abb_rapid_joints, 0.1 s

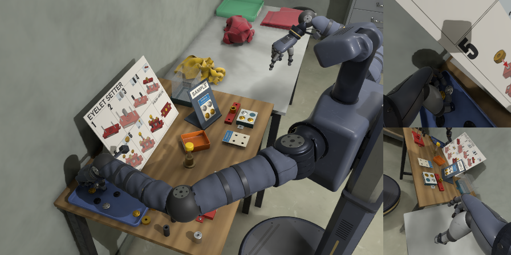R joints 44 83 -30 104 114 -79 -45, 442 -375 152, 0 0 -100, 43 90 0, 57, tips 15 -3 125, 15 96 125, 6 43 74, -10 40 66, -22 39 59. L joints 74 67 -83 66 84 -43 6, 621 541 5, 0 0 -100, -100 -9 0, 13, tips 17 -26 106, 18 -66 107, 6 -43 72, -10 -40 64, -21 -39 59. Torso joints 612. Base. Camera -163 919 1004, 49 -56 -67, -75 -66 0
T_ROB_R: MoveAbsJ [43.6,82.7,-29.6,104.2,114.3,-78.5,-45.1], vmax, fine, tool0;
T_ROB_R: g_MoveTo 57.5;
T_ROB_R: Set_thumb [15.3,-2.8,124.8];
T_ROB_R: Set_index [15.4,96.1,125.3];
T_ROB_R: Set_middle [6.2,43.2,74.0];
T_ROB_R: Set_ring [-9.7,40.0,65.7];
T_ROB_R: Set_little [-21.5,39.1,59.3];
T_ROB_L: MoveAbsJ [74.0,67.2,-83.4,66.4,84.0,-43.4,6.3], vmax, fine, tool0;
T_ROB_L: g_MoveTo 13.4;
T_ROB_L: Set_thumb [17.1,-26.2,105.9];
T_ROB_L: Set_index [17.8,-65.7,106.8];
T_ROB_L: Set_middle [6.1,-43.4,72.5];
T_ROB_L: Set_ring [-9.7,-40.4,64.3];
T_ROB_L: Set_little [-21.2,-39.0,58.5];
Set_torso [612.3];
Set_base [0.0,0.0,0.0];

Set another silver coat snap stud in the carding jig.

T_ROB_R: MoveAbsJ [43.7,82.6,-29.6,104.1,114.3,-78.6,-45.0], vmax, fine, tool0;
T_ROB_R: g_MoveTo 57.7;
T_ROB_R: Set_thumb [15.4,-3.0,124.7];
T_ROB_R: Set_index [15.6,96.4,125.8];
T_ROB_R: Set_middle [6.2,43.2,74.1];
T_ROB_R: Set_little [-20.8,39.2,58.7];
T_ROB_L: MoveAbsJ [73.1,66.9,-83.4,65.9,84.1,-42.4,6.1], vmax, fine, tool0;
T_ROB_L: g_MoveTo 15.7;
T_ROB_L: Set_thumb [17.0,-25.4,106.4];
T_ROB_L: Set_index [17.2,-69.0,108.0];
T_ROB_L: Set_middle [6.3,-43.4,74.7];
T_ROB_L: Set_ring [-9.7,-40.5,66.7];
T_ROB_L: Set_little [-21.2,-39.0,59.5];
